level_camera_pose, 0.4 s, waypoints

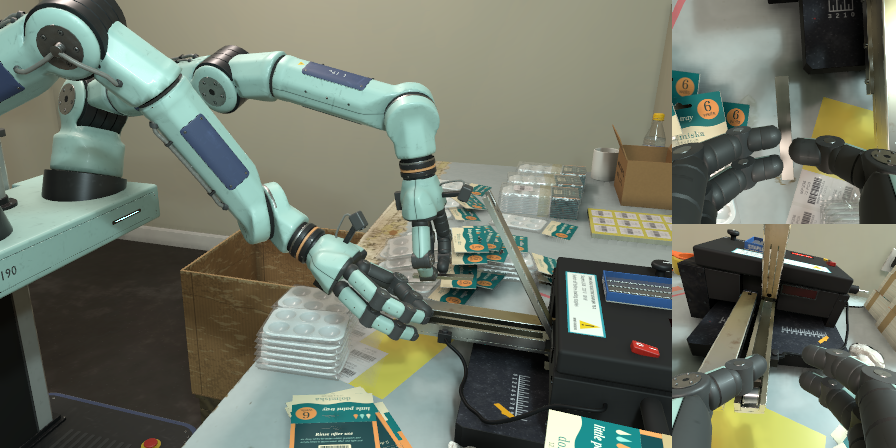R 112 413 784, 82 44 -38, -35 -13 -93, 35, tips 0 -29 177, 15 28 178, -15 28 178. L 168 428 960, 18 98 -7, -33 -1 -94, 5, tips 0 16 159, 15 -12 160, -15 -12 160. Camera 512, 0 33 94, 100 0 0
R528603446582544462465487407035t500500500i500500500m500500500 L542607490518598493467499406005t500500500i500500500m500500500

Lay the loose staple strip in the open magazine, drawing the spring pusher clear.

R528605446581545463465486407036t500499501 L549599475539590482466496406000t500497498i500503498m500503499
